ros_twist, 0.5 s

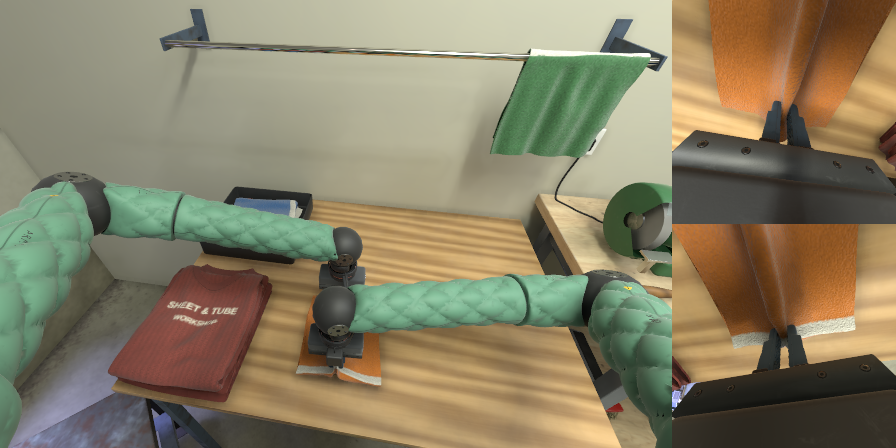R 465 0 830, 0 0 -100, -9 -100 0, 11. L 630 -15 830, 0 0 -100, 9 100 0, 10. Base. Head 0 41. Camera 149 0 1531, 75 0 -66, 0 -100 0

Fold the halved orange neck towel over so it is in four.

right_twist: {linear: {x: 0.005, y: 0.003, z: 0.155}, angular: {x: 0.00, y: 0.00, z: 0.00}}
right_gripper: {position: 0.008}
left_twist: {linear: {x: 0.005, y: 0.004, z: 0.155}, angular: {x: 0.00, y: 0.00, z: 0.00}}
left_gripper: {position: 0.005}
cmd_vel: {linear: {x: 0.000, y: 0.000}, angular: {z: 0.000}}
head: {pan: 0.00, tilt: 0.00}
